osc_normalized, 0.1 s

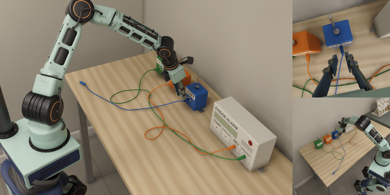R 625 -87 88, 34 -6 -94, -18 -98 0, 27. Base. Camera -298 -935 1052, 51 60 -62, 77 -64 2

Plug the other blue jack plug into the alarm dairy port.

[-0.071, 0.084, 0.040, -0.001, 0.005, 0.106, 0.61, 0.000, 0.000, 0.000]
